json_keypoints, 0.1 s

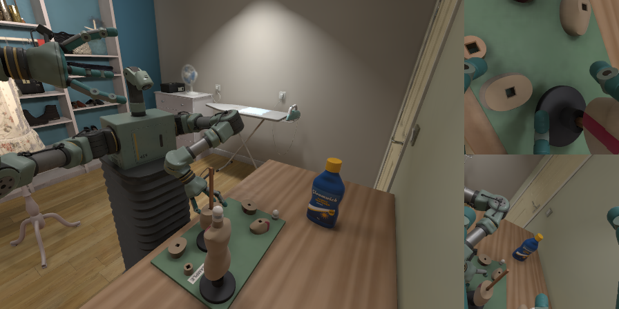R 411 -233 615, 22 97 -7, 96 -20 20, 142, tips 0 -82 147, 71 41 147, -71 41 147. L 468 36 94, 52 32 -79, 78 19 59, 93, tips 0 64 147, 61 -35 147, -25 -14 147. Base. Camera 990 -461 647, -60 69 -40, 75 66 3
{"right": {"points": [384.6, -349.3, 623.3, 333.5, -216.1, 598.7, 488.8, -249.0, 631.3], "thumb": [0.0, -81.9, 146.7], "index": [70.7, 40.8, 146.7], "middle": [-70.7, 40.8, 146.7]}, "left": {"points": [405.5, -2.4, 189.4, 511.8, 47.0, 127.6, 423.7, 25.1, 61.0], "thumb": [0.0, 63.9, 146.6], "index": [61.1, -35.2, 147.1], "middle": [-24.7, -14.1, 146.5]}, "base": [0.0, 0.0, 0.000]}

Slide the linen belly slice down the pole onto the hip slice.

{"right": {"points": [384.7, -349.2, 623.2, 333.6, -216.0, 598.7, 488.9, -249.0, 631.3], "thumb": [0.0, -81.8, 146.7]}, "left": {"points": [405.7, -2.6, 173.1, 511.1, 47.1, 110.5, 424.4, 24.2, 45.0], "thumb": [0.0, 64.9, 146.6], "index": [58.1, -33.2, 147.1], "middle": [-24.5, -13.8, 146.5]}}
